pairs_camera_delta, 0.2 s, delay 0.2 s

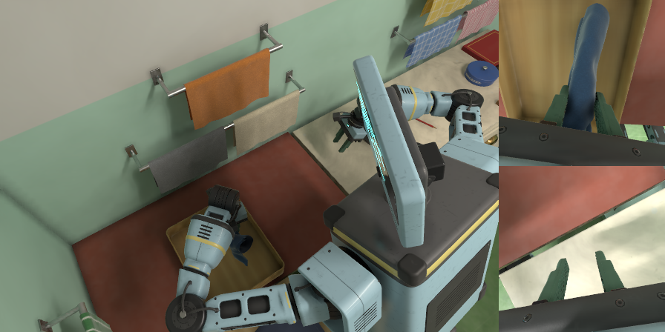R 350 -83 1377, -30 62 73, -30 -78 55, 40. L -62 209 1148, 4 56 83, 92 -34 19, 36. Base. Camera 1220, -3 -55 -83

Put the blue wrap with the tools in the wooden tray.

R: position x=+0 y=+0 z=+0 rotation rx=+0.1 ry=-0.1 rz=-0.1 | L: position x=-26 y=+23 z=-6 rotation rx=-0.3 ry=-5.9 rz=-8.4 grip=-5 | base forward=+0 left=+0 turn_left=+0.0
